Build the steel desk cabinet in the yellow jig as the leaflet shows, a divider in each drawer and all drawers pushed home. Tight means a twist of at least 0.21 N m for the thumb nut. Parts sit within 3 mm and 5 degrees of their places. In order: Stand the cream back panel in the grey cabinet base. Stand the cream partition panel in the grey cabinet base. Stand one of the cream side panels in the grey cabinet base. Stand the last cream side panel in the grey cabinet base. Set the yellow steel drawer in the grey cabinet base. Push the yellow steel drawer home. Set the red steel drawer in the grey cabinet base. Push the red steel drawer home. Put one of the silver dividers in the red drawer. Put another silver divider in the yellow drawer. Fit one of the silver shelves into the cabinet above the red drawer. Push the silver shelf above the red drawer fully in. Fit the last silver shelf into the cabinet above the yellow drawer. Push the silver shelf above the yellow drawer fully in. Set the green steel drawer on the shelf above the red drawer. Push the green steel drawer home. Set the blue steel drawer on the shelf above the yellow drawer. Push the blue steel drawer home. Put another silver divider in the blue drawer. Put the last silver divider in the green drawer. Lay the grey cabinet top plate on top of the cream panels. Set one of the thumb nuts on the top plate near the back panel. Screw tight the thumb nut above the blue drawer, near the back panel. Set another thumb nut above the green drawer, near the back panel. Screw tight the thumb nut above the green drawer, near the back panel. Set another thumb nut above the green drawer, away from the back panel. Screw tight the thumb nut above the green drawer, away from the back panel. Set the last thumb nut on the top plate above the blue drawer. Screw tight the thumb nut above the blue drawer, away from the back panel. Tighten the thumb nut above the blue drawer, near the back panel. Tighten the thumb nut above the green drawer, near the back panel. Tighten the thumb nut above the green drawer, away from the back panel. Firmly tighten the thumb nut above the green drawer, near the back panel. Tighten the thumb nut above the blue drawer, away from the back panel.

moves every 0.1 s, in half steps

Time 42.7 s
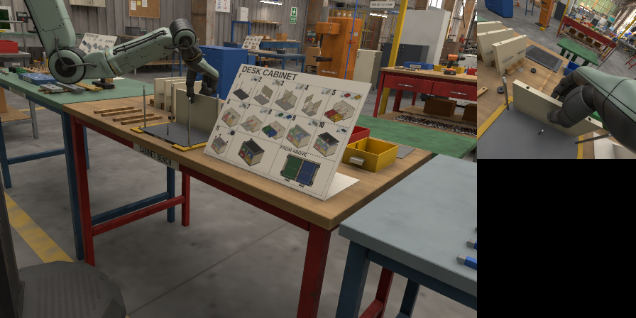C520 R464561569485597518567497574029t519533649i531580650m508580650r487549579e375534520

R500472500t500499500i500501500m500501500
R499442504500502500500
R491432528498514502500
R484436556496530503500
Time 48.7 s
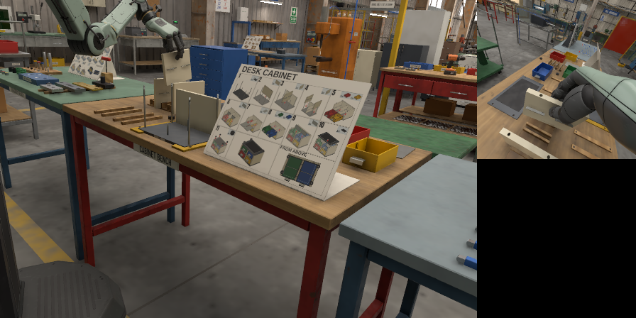C520 R432530643528593526579493439007t519542649i531567651m508568650r487552568e368519572

R481446424503488483500
R482454410499490484500
R484464397495492485500
R489474392493494487500
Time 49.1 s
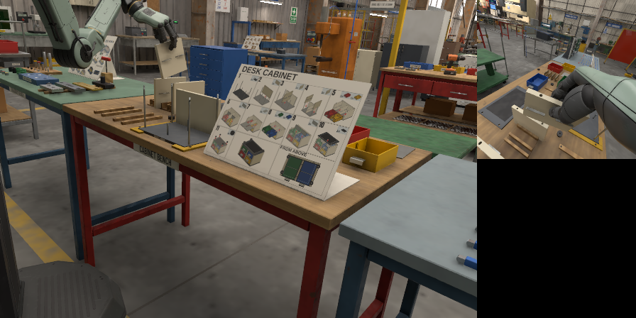C520 R429521623536589527583483446007t519542649i531567651m508568650r487552568e362528557

R493482389492496489500
R499488388490498492500
R502494387489502496500
R507502389489504498500
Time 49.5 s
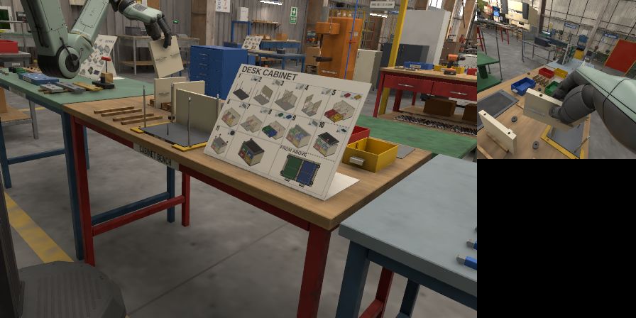C520 R428518598540589522582476448007t519542649i531567651m508568650r487552568e358534540

R511508390488506500500
R515512391488508502500
R522518392489510506500
R531526396492512510500
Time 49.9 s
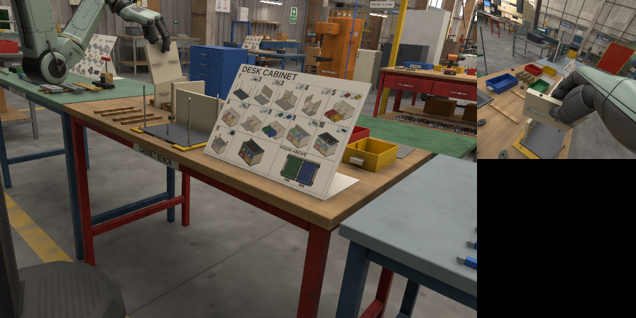C520 R432522573537592514580476446007t519542649i531567651m508569650r487552568e355537525

R538532403494514511500
R545538416497514515500t503515496
R549544429501514518500
R555554446506516519500
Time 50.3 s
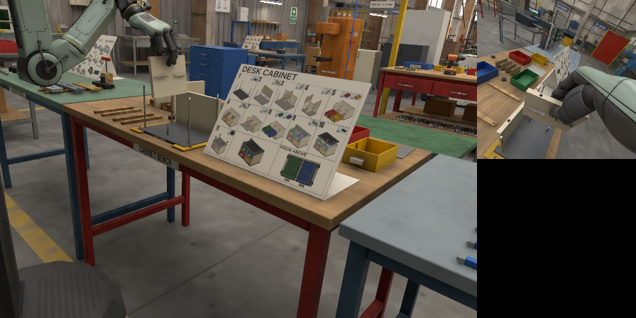C520 R442531556526596512577487438007t519542649i531567651m508569650r487552568e353537519

R560566464510514518500
R549564480509510515500
R529554492505508507500
R512540498502504502500
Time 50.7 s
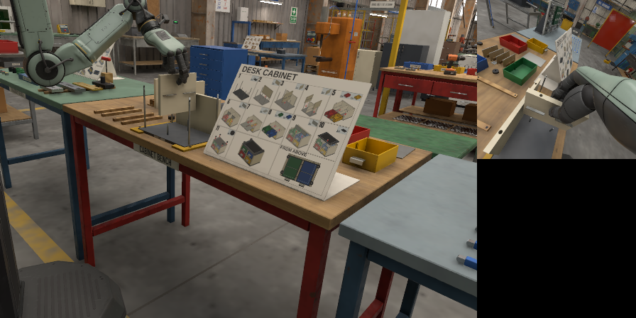C520 R450544552518597516573498432007t519542649i531567651m508569650r487552568e356537520

R502528500502502500500
R498520500
R500516500500500500500
R500510500
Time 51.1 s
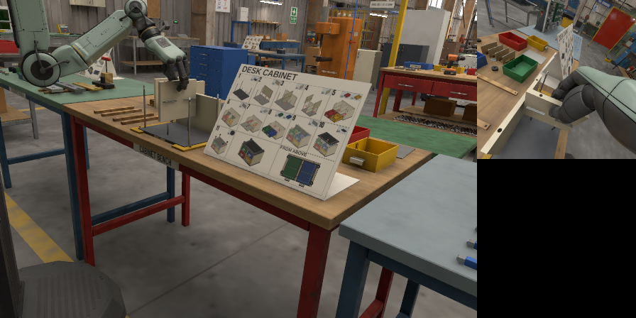C520 R450549552517597516573498432007t519542649i531567651m508569650r487552568e353537518

R500504500
hold
hold
hold
hold
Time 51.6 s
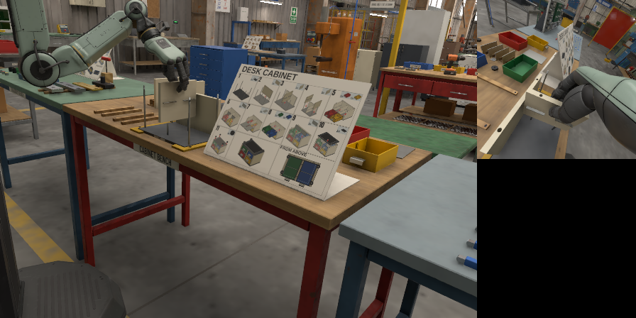C520 R450549552518597516573498432007t519542649i531567651m508569650r487552568e353537518

hold
hold
R500498500500502500500
R500500500500506498500
R500500502500506498500
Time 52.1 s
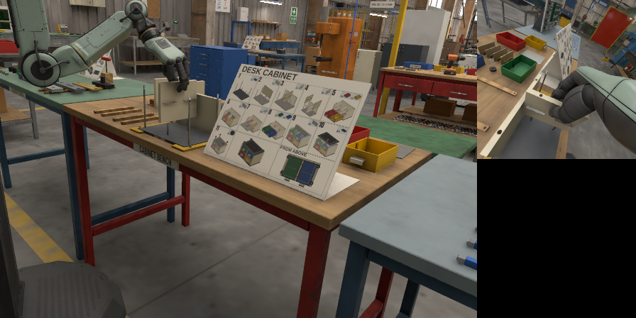C520 R450550552519597516571497430007t519542649i531567651m508569650r487552568e353537518

R498502502500504500500
R498504500
R500508498
R500510498
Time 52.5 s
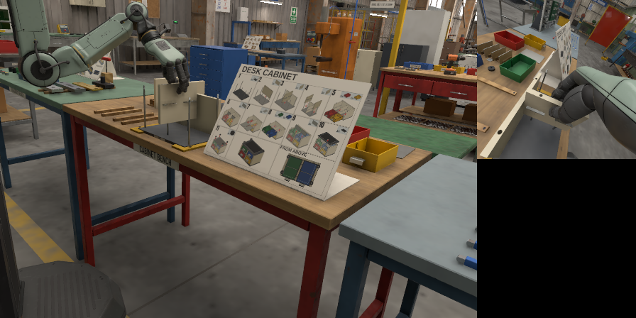C520 R450551552519597516570498429007t519542649i531567651m508569650r487552568e353537518

R500508500
R500508500
R500508500
hold
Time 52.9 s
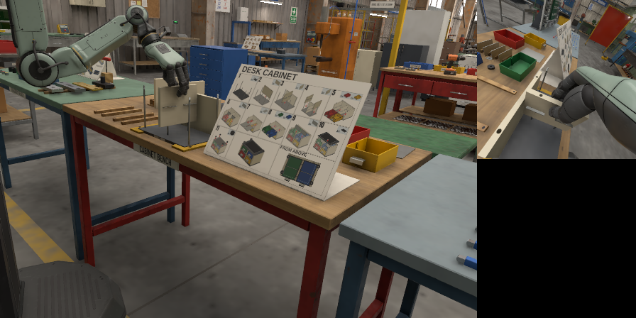C520 R450553553519597516570498429007t519542649i531567651m508569650r487552568e352537517

hold
R498518500
R498536500500502500500
R498536500
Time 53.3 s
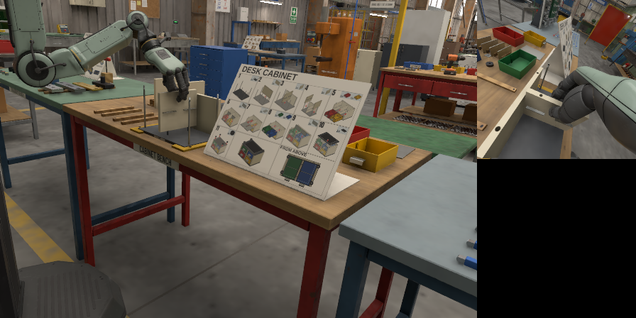C520 R450559553519597515570498428007t519542649i531567651m508569650r487552568e351537516

R500528500
R500514500
Rt503515495i498490496m500494498
hold
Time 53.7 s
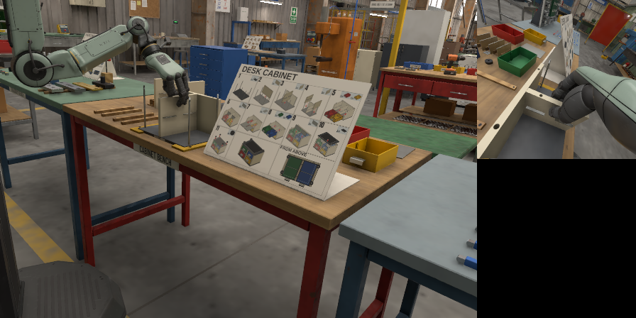C520 R450561553519597515570498428007t519542649i531567650m508569650r487552568e349537515

hold
R500500500t503512496i499493497m500496498
Rt501504499i500498499m500499499
Rt500499500i500501500m500501500
hold
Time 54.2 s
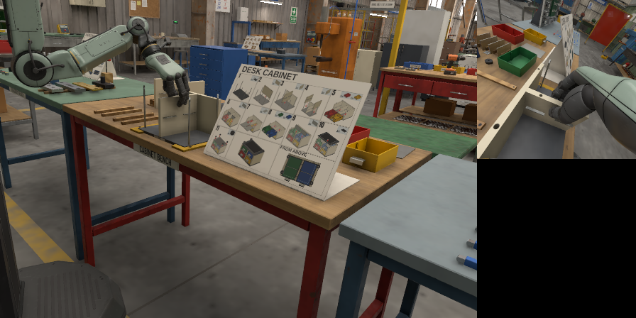C520 R450562553519597515570498428010t519540649i531568651m508570650r487552568e349537515

Ri499500500m500501500
Rt500499500i500501500m500501500
Rt500497500i500503500m500503500
Rt500494500i500509500m500506500r500499503
Rt500492500i500510500m500509500r500498507
Rt501495500m500506500r500497508
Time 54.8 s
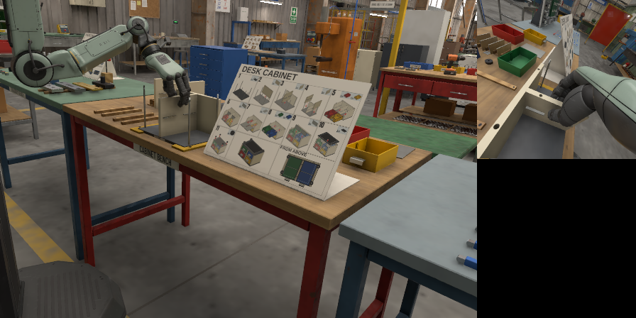C520 R450561553519597515570498428024t519534649i531577651m508577650r487550571e349537515

Rt501498500r500499506
Rr500499505
Rr500500503
Rt500501500
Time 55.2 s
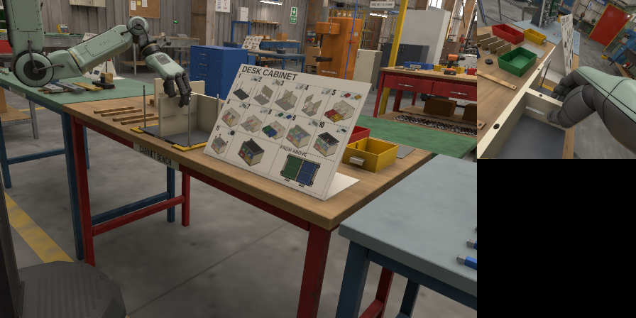C520 R450561553519597515570498428028t520532649i531580651m508579650r487548579e349537515

Rr500500501
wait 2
R500472500t500499500i500501500m500501500
R499444506
R501436535
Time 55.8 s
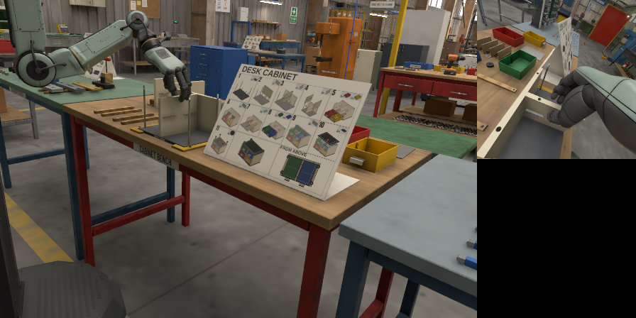C520 R450555553519597516570498428029t520532649i531580651m508580650r487548580e352537517

R501442565500498500500
R500460594500496498500
R501480612
R501490618502496500500
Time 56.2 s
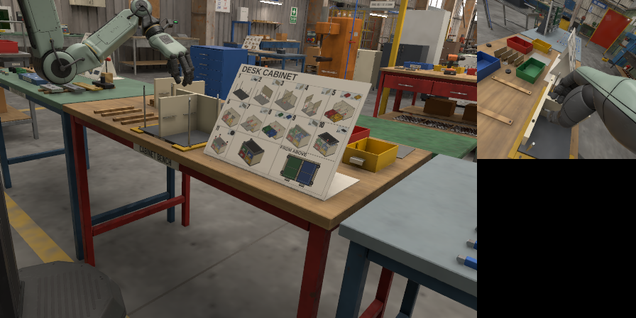C520 R450546572520597515571496429030t519532649i531581651m508580650r487548580e362536528

R498492616504496499500
R496494615
R496494617502496500500
R496496617
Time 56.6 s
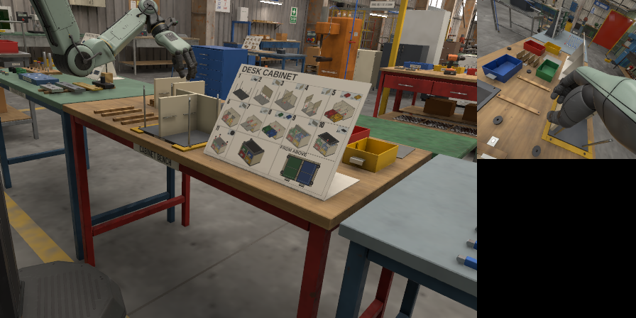C520 R450545599521596517572496431030t519532649i531581651m508580650r487548580e370531544

R496496615
R496498615500498502500
R494500615
R493506611500498502500
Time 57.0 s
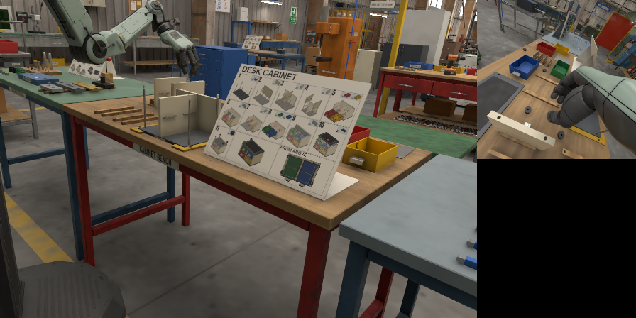C520 R449545625520597516573496432030t519532649i531581651m508580650r487548580e375523562

R493516599501500504500
R495532566
R498542533
R500530508
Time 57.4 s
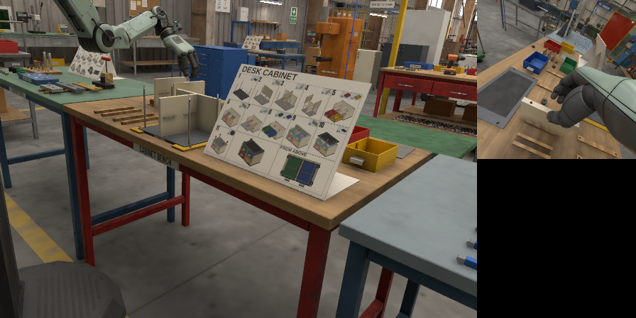C520 R448551640519597516573497431030t519532649i531581651m508580650r487548580e377516573

hold
hold
R502500500
hold
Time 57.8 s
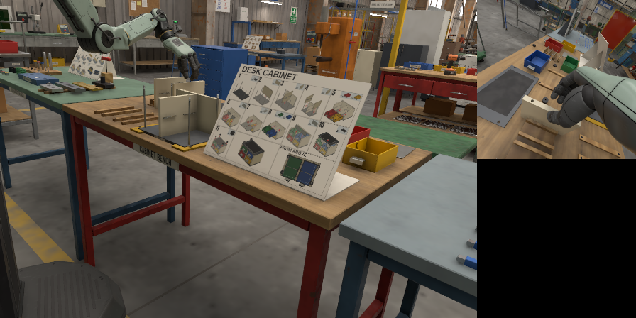C520 R448552640518597516573498432030t519532649i531581651m508580650r487548580e377516573

hold
hold
R500522500
R500544500
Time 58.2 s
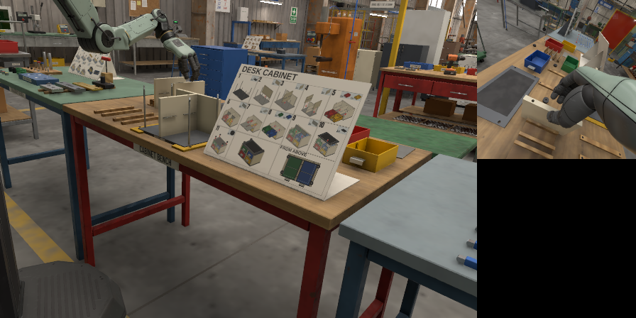C520 R448554640518597517573498432030t519532649i531581651m508580650r487548580e376516572

R500550500
R500540500
R500522498
R500506498
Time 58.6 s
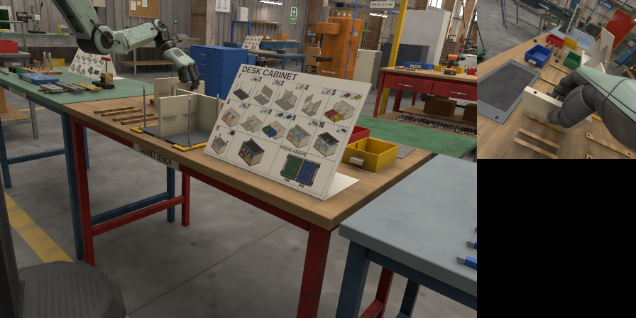C520 R448563640518597516573498432030t519532649i531581651m508580650r487548580e376517571

hold
Rt500503500i500496500m500498500
Rt500506500i500493500m500494500
Rt500506500i500493500
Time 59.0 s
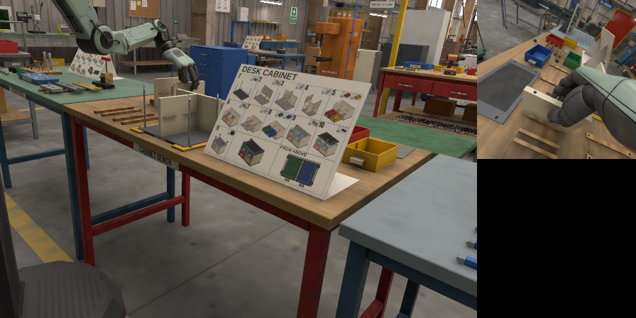C520 R448563640518597516573498432024t520535649i531577651m508578650r487548580e376517571

Rt500506500i500492500m500494500
Rt500505500i500493500m500494500
Rt500505499i500492499m500494499
Rt500501500i500497499m500494500
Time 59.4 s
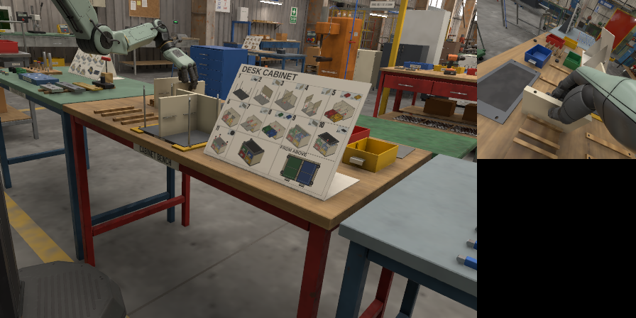C520 R448563640518597517573498432011t520539649i531569651m508570650r487548580e376517571

Rt500502499i499496499m500499500
Rt500508498i499495499m499498499r500500499
Rt501514496i499493498m499496497r500500496
Rt501517495i498491497m499494497
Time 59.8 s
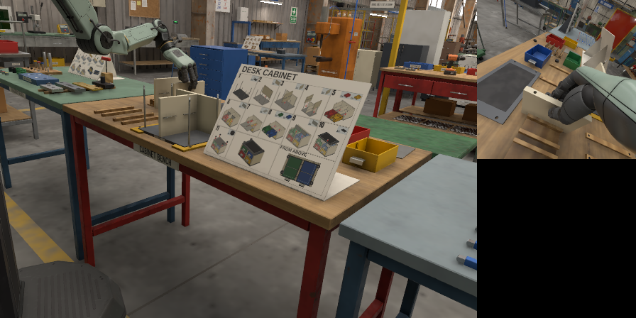C520 R448563640518597516573498432010t520540649i531568651m508569650r487548577e376517571

Rr500500496
Rr500500497
Rr500500497
Rr500501497
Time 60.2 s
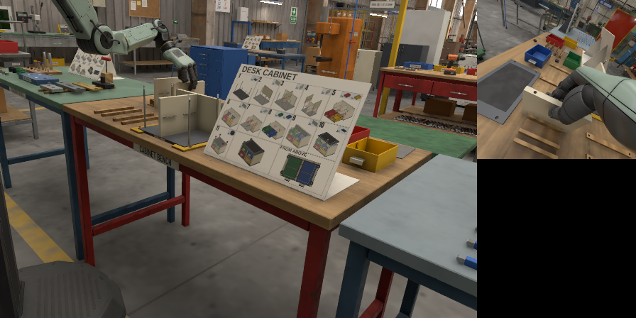C520 R448563640518597517573498432009t519540649i531568651m508569650r487548573e376517571

R500496500
R500482500r500501497
R500462500
R502446491500500502500r500501497
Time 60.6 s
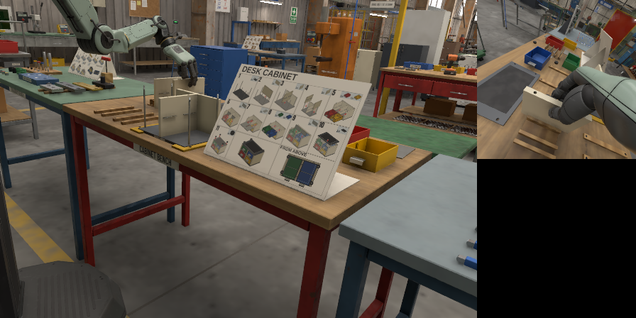C520 R448557640518597517573498432009t519540649i531568651m508569650r487550570e376517571

R504440481
R509452464498498502500
R513472451m500494497r500501499
R509488464498500502500
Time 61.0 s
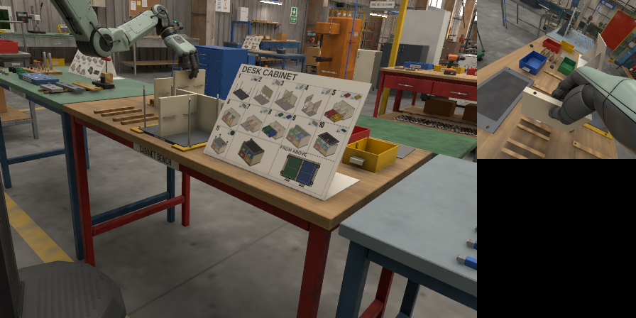C520 R450549632516597516574499432009t519540649i531568651m508569650r487551568e377519568

hold
hold
hold
hold
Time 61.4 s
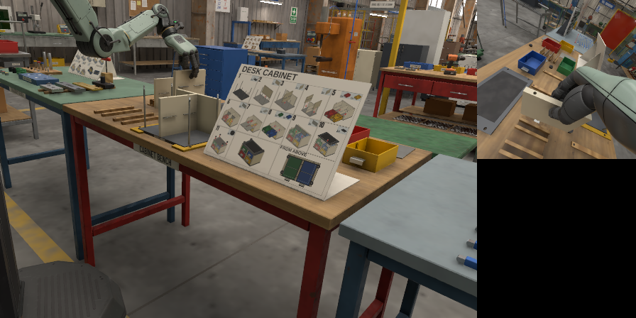C520 R450549632516597516573499432009t519540649i531568651m508569650r487551567e377519567

hold
hold
R500498498
hold
hold
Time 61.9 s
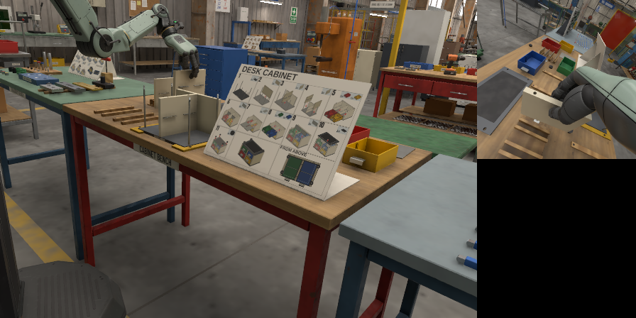C520 R450549631516597516573499432009t519540649i531568651m508569650r487551567e377520567

R500492498
R500480498e500482500
R500464500e500464500
R500452500e500456502
